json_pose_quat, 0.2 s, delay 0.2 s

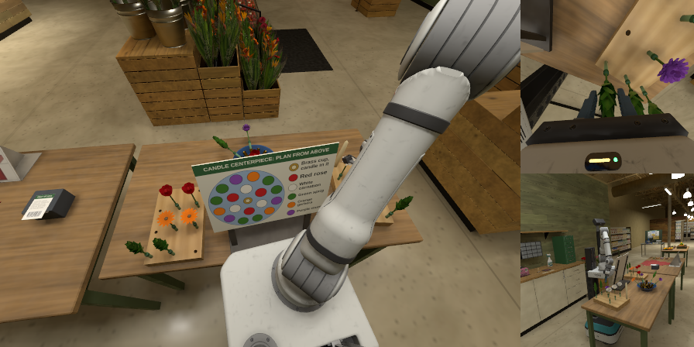R 246 -313 185, -23 -11 -97, 44 -90 0, 37. Base. Head -14 54. Camera -5 133 830, 57 -14 -81, -24 -97 0
{"arm": {"position": [0.246, -0.313, 0.185], "rotation": [0.030, 0.966, 0.221, -0.128], "gripper": 0.037}, "base": [0.000, 0.000, 0.000], "head": [-0.239, 0.940]}

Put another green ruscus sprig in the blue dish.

{"arm": {"position": [0.298, -0.300, 0.229], "rotation": [0.006, 0.961, 0.249, -0.120], "gripper": 0.035}}
